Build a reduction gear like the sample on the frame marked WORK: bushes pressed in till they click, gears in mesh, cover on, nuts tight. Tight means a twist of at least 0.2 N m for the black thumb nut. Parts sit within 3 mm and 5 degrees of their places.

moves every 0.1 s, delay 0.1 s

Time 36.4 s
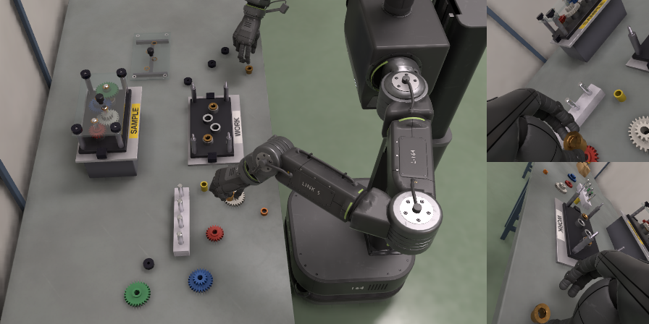C554 R502780550500600500456500410035t512516605i520563605m505563605r492534556l482533550e556716627 L491765420500600499599500486017t512475604i521446605m505445605r492466548l482466543e575718372

L490500572500504500500
L490500572501503500500
L490501572501503500500
L490503572501504501500
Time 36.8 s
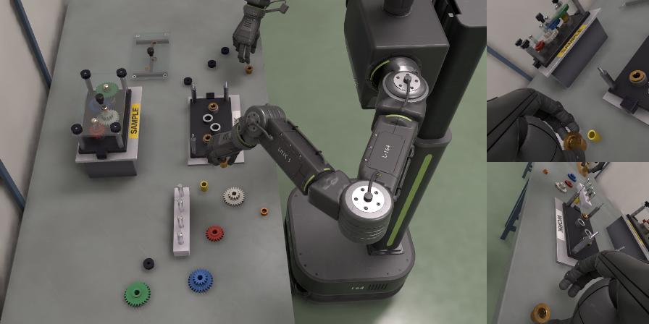C554 R502780550500600500456500410035t512516605i520563605m505563605r492534556l482533550e556717627 L487765444500600499598499482017t512475604i521446605m505445605r492465547l482465543e554718378

L490505571501504501500e439502545
R501500500 L491509571501504500500e443498549
L491513569500504500500e447496554
L492520561500504501500e457503550
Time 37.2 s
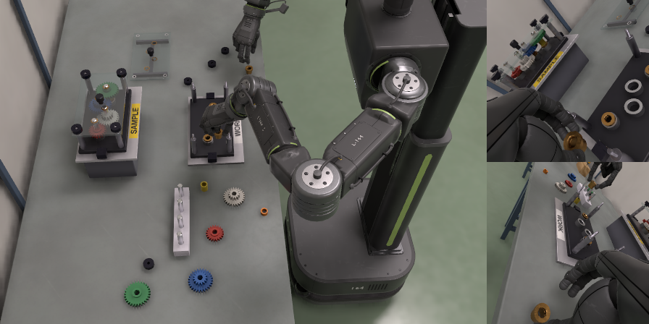C554 R502780550500600500456500410035t512516605i520563605m505563605r492534556l482533550e556717627 L483767467500600500598500478017t512475604i521446605m505445605r492465547l482465543e533718391

L493528551500504501500t503488496r499499500e467510544
L496530533
L498527517501502500500
L500518505
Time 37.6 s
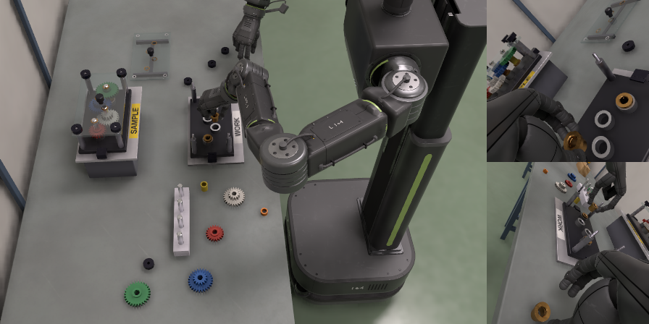C554 R502780550500600500456500410035t512516605i520563605m505563605r492534556l482533550e556717627 L480775486500600499597499474017t513475604i521446605m505446605r491464547l482465543e520720406

hold
L501503499
hold
hold
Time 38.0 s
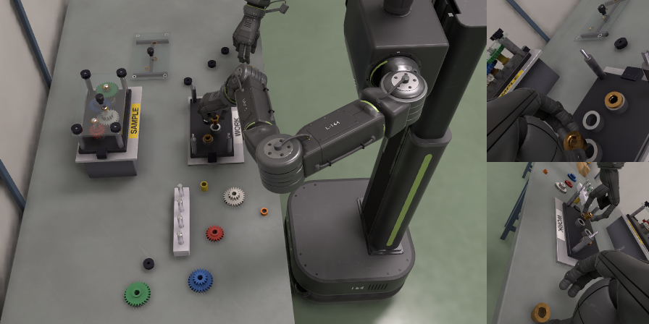C554 R502780550500600500456500410035t512516605i520563605m505563605r492534556l482533550e556717627 L480779487501600500596499473017t513475604i521446605m505446605r491464547l482465543e520723407

hold
hold
R501499498 L501499498t500488497m500505499
R502499497 L501499497
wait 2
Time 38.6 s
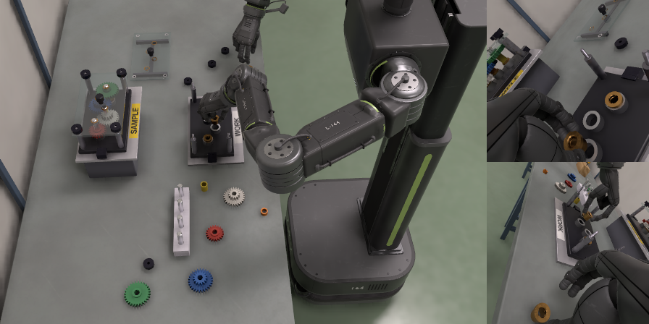C554 R502780550500600500456500410035t512516605i520563605m505563605r492534556l482533550e556717627 L480779487500600500596500473017t512475604i521446605m505445606r491464547l482465543e520723407

hold
hold
L501504500500493501500e497502505
L501509500500485502500e492497514
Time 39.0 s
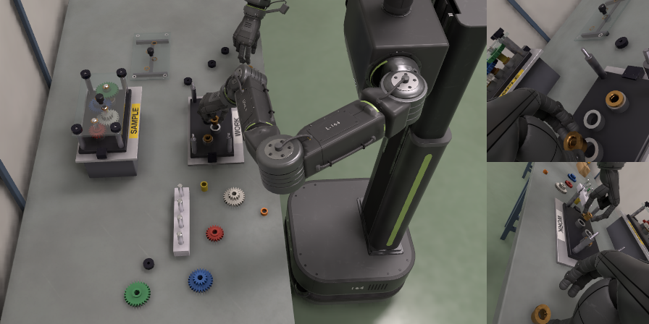C554 R503780550500600500456500410035t512516605i520563605m505563605r492534556l482533550e556717627 L480779487500600500596500473017t512475604i521446605m505445606r491464547l482465543e520723407

L501510500500479502500e489493519
L501508500500479501500e489493520
L501505499500490500500t503488497m500506497e495497509
L501503498500503500500e501499498
